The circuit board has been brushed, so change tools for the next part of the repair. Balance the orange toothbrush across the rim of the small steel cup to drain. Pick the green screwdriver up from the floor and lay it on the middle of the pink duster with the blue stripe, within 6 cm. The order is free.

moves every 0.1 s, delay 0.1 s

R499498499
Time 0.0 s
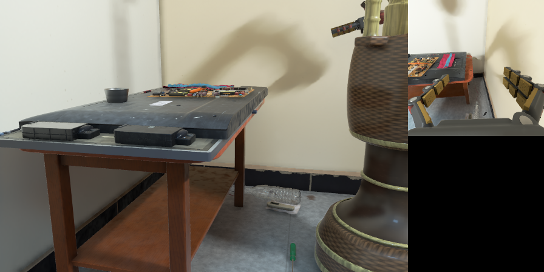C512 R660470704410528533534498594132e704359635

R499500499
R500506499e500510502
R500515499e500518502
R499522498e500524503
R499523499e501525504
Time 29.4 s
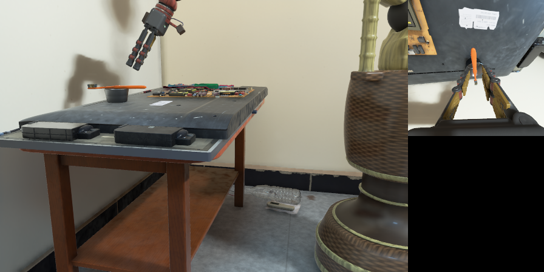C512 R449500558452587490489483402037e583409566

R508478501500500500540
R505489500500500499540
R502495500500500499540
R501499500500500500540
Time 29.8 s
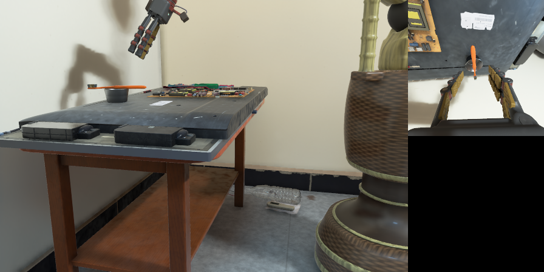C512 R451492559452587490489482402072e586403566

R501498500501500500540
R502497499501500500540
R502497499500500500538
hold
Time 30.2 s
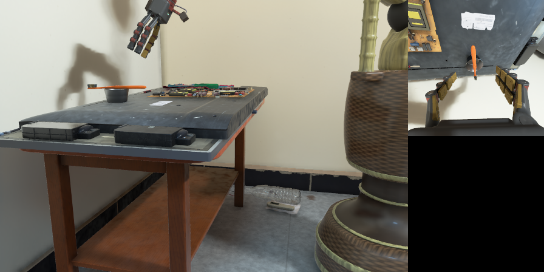C512 R451492559452587490489483402107e586403566

hold
hold
hold
hold
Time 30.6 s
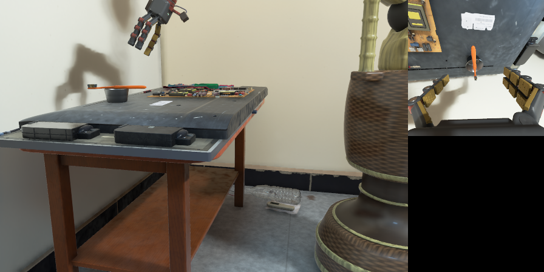C512 R451492559452587490489483402132e586403566

hold
hold
hold
hold
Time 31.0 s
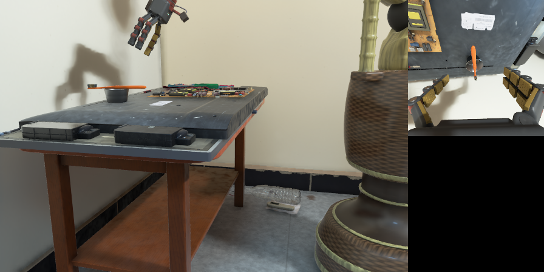C512 R451492559452587490489483402132e586403566

hold
hold
hold
hold
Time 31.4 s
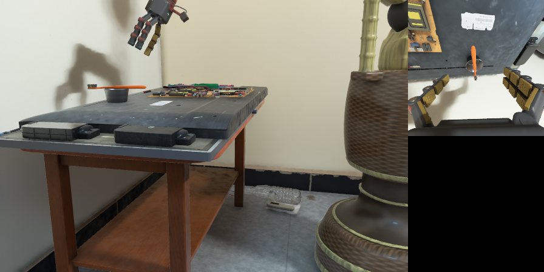C512 R451492559452587490489483402132e586403566

done
